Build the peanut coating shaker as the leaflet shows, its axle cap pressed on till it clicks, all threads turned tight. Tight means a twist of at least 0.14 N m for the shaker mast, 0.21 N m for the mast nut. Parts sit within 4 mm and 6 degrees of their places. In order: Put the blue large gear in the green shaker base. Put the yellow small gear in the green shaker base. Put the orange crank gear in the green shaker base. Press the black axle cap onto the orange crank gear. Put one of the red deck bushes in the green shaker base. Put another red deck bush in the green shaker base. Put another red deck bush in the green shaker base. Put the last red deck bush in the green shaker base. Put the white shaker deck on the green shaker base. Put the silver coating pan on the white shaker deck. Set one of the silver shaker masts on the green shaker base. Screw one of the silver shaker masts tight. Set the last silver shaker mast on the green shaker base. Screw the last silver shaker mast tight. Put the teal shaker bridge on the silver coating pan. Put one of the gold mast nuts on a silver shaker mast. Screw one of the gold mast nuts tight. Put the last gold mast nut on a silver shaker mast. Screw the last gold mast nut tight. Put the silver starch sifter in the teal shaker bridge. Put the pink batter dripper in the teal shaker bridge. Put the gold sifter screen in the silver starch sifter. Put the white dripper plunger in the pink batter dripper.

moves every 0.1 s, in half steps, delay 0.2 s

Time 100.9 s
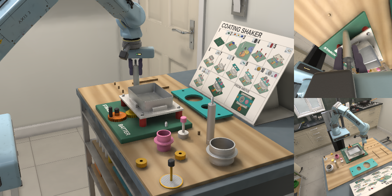C522 R483596540500600501599500486021e443506481

R507500510501616499500
R510500507501614499500
R510500504501614499500
R510500504501614499500
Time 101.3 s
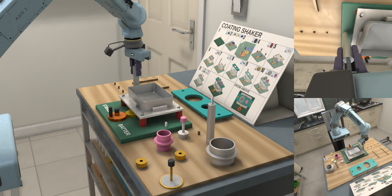C522 R484596541500600501553501415021e438505488

R510500502501616499500
R510500499503614497500
R509498497503616497500
R507498496501616499500
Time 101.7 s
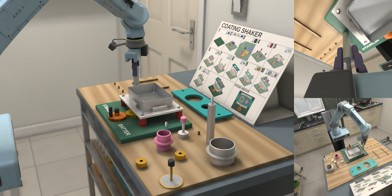C522 R486597542500600501471501404021e434506494

R506498494501614499500
R504498493503614497500
R501498493503616497500e477500520
R499498493503614497500
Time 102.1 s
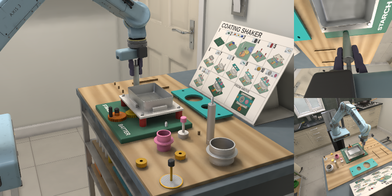C522 R488597540500600500408500460021e429508500

R496496493503614497500
R494496494503618497500
R493496496503614497500
R492496497503614497500
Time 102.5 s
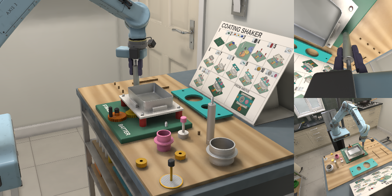C522 R488597538499600500410499544021e424509505

R490496498503604497500
R493494501503562497500
R497494503500520497500
hold
